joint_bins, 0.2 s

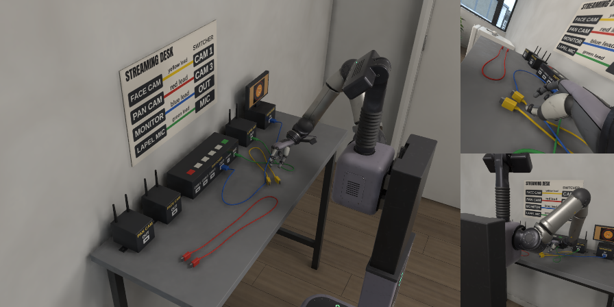R joints 150 31 -8 127 69 -42 -130, 398 -101 51, -6 49 -87, 65 68 34, 4, tips 18 34 104, 17 68 105, 4 34 54, -8 32 49. Torso joints 756. Base. Camera -241 1347 1164, 42 -71 -56, -86 -51 0

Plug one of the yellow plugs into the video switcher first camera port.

120 132 133 124 120 123 122 11 128 128 128 128 128 128 128 128 128 128 128 128 128 128 128 128
